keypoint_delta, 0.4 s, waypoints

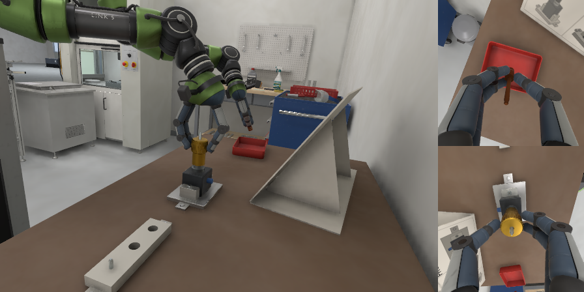R -27 171 554, -1 100 -1, -93 0 37, 35, tips 0 -26 146, 12 26 146, -12 26 147. L 119 189 911, 42 91 -2, -4 0 -100, 6, tips 0 12 145, 12 -10 146, -12 -11 146. Base. Camera 296, 3 30 95, 100 -8 0

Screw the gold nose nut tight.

R501500500484499515517500487t500510497i500493498m500492498 L500500500501500506500500494t500495499i500503499m500506498 B500500500
